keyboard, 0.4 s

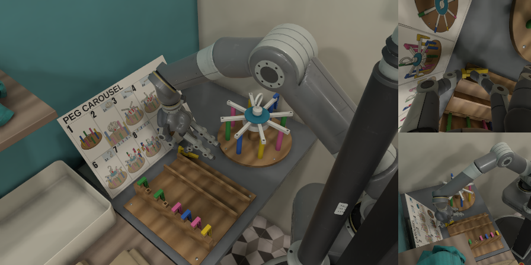R -99 806 733, 6 100 -1, 94 -6 -33, 16, tips 0 -17 175, 30 125 157, 0 22 180, -30 125 156. Base. Camera 847, -3 71 70, 100 4 0

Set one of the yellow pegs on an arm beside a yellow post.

> d33 f1 w31 k1 e12 l1 x15
